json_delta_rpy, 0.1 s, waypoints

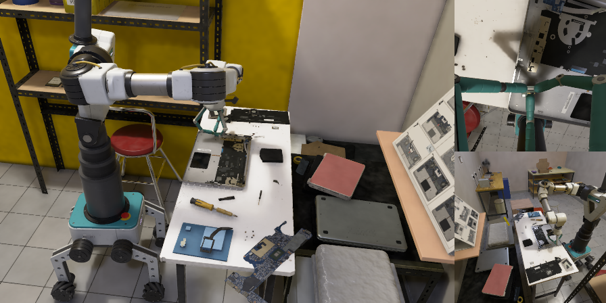R 469 57 750, 0 -1 -100, -41 -91 0, 12, tips 0 -12 167, 11 8 168, -10 6 167. Camera 465 -1292 1668, 4 81 -59, 100 -2 4

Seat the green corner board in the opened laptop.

{"arm": {"position": {"x": 0.2, "y": -0.1, "z": -3.4}, "grip": 0.00, "thumb": {"thumb_x": 0.0, "thumb_y": 2.5, "thumb_z": -0.9}, "index": {"index_x": -2.9, "index_y": -2.4, "index_z": -1.6}, "middle": {"middle_x": 1.4, "middle_y": -0.7, "middle_z": -1.1}}}
